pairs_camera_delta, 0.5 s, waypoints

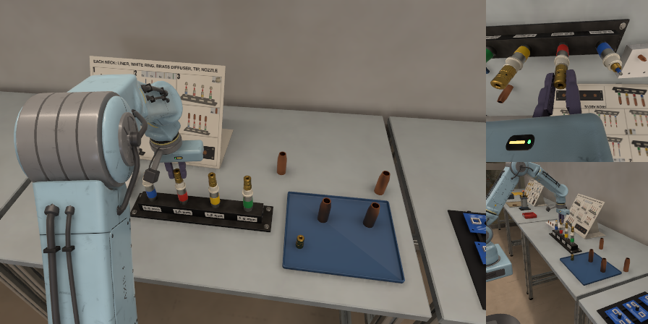R -166 27 794, 3 72 69, -100 4 0, 17. Base. Camera 717, -3 -71 -70

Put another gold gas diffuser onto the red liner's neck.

position x=+7 y=-5 z=+7 rotation rx=+1.8 ry=+47.7 rz=+46.7 grip=-17
